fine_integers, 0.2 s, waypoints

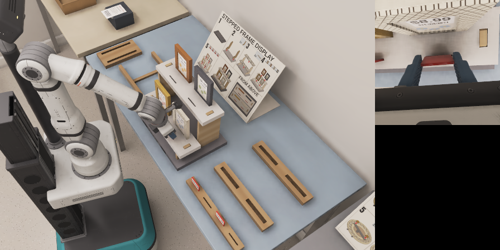R 389 -46 109, 31 20 -93, 29 -95 -10, 49. Base. Camera 234 -872 1252, 16 58 -80, 96 -27 0
38938,-4601,10883,-29164,-4044,-5039,4898,0,0,0

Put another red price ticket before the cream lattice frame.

38721,-4640,10766,-29240,-4055,-4885,3453,42,2,-1
